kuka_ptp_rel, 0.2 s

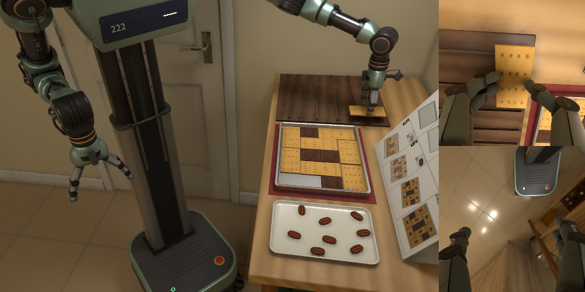R joints -40 2 141 1 -101 -89, 203 -239 98, 0 0 -100, 0 100 0, 126, tips 0 -75 146, 12 74 147, -12 74 147. L joints -4 59 65 63 -73 113, 354 653 58, 0 0 -100, 72 -70 0, 39, tips 0 28 145, 12 -28 146, -12 -28 147. Torso joints 916. Base. Camera 940 -309 728, -67 40 -62, 55 83 -6

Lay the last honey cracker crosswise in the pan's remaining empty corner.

R: PTP_REL {A1 0.05, A2 -0.06, A3 -0.01, A4 -0.05, A5 -0.05, A6 -0.05}
L: PTP_REL {A1 -3.39, A2 0.53, A3 8.87, A4 -0.71, A5 -0.97, A6 7.84}
L: GRIP(24.2)
